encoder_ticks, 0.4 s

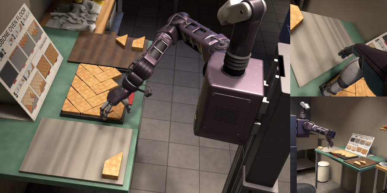R joints 72 60 -98 132 39 -53 52, 404 -111 877, 0 0 -100, 82 58 0, 81, tips 12 -10 103, 20 88 104, 6 89 105, -9 34 55, -18 33 50. Torso joints 662. Base. Camera 158 907 1876, 11 -75 -65, -97 -21 8
2870,2725,936,3549,2487,1442,2640,81,12,-10,103,20,88,104,6,89,105,-9,34,55,-18,33,50,662,0,0,2048

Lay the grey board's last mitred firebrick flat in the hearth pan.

2953,2619,858,3491,2675,1573,2334,81,12,-10,103,20,88,104,6,89,105,-9,34,55,-18,33,50,662,0,0,2048
